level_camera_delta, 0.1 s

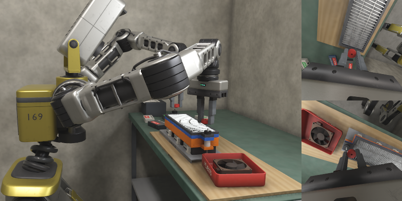R 169 193 861, 0 100 1, -75 0 66, 25. L 102 194 1134, 0 100 0, -94 0 -34, 23. Base. Camera 1195, 0 16 99, 100 -1 0

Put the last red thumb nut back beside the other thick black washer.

R504502485500500500476 L497501515500500500477 B500500500
